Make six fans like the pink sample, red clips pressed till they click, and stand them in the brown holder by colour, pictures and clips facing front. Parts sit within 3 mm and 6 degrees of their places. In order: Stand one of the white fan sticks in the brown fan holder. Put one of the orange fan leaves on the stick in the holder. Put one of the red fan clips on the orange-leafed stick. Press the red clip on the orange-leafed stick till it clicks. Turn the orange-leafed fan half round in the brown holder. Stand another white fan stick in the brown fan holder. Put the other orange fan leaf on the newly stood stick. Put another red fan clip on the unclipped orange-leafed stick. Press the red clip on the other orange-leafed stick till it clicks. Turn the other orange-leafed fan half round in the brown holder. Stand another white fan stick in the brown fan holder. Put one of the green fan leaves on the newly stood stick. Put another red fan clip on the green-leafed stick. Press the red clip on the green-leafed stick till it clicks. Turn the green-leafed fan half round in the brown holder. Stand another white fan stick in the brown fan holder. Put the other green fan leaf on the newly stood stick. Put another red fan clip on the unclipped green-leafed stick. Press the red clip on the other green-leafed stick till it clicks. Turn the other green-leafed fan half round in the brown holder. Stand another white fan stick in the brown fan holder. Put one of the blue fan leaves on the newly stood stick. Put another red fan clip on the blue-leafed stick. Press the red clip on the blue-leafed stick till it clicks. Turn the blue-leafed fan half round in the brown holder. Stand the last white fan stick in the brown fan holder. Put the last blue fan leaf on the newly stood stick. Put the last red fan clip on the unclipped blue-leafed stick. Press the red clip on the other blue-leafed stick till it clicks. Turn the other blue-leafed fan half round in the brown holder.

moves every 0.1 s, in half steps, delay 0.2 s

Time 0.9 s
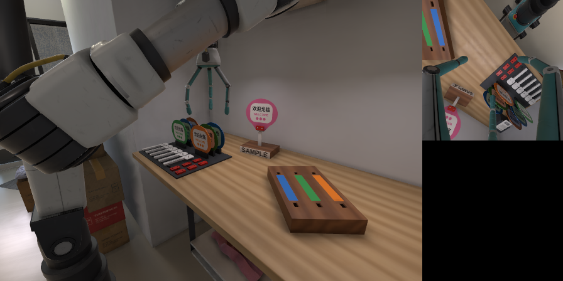C518 R495533424497600499415498552131t500429700i562536700m438536700e523467337

R448598465500434506500t500511500i490494500m510494500e528562501
R454582469500444506500t500511500i490494500m510494500e521548499
R465562476499456504500t500511500i490494500m510494500e517542501
R473546484499468503500t500512500i490494500m510494500e511530503
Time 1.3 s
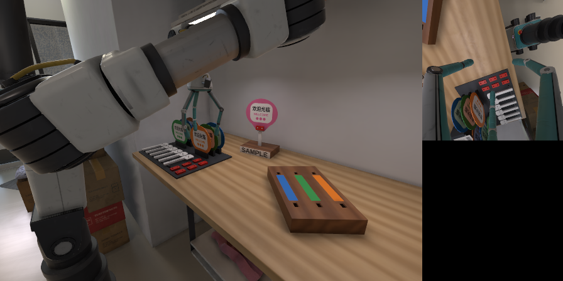C518 R486551417494600497401495513102t500444700i550529700m450529700e529478337

R482528489501480502500t500512500i490494500m510494500
Rt500512500i489494500m511494500
Rt500512500i489494500m511494500
Rt500513500i489494500m511494500
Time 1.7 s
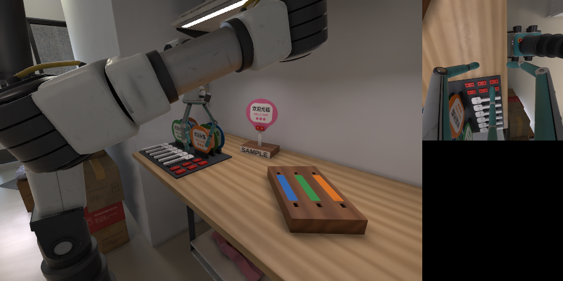C518 R482560414493600495401493492073t500459700i538521700m462521700e531483338

Rt500511500i489494500m511494500
Rt500507498i491495498m509495498
Rt500521493i474485490m526485490
Rt500503499i497498499m503498499
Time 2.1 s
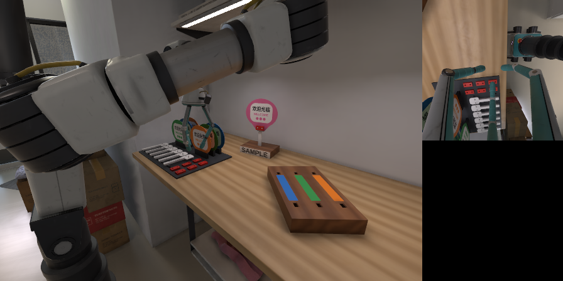C518 R481561413493600495401492490041t500475700i524514700m476514700e531484337

R496498501t500510497i487493496m513493496
Rt500488504i513508505m487507505
Ri509505503m491505503
hold
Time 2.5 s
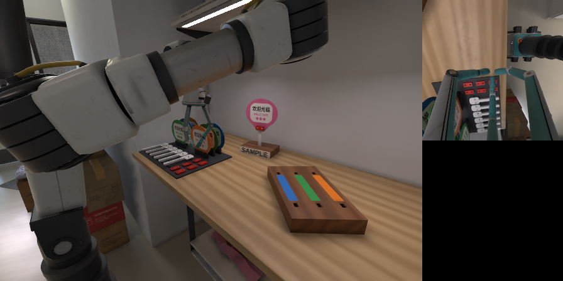C518 R481561413493600495401492490014t500485697i511506696m489506696e531484337

hold
hold
hold
hold
hold
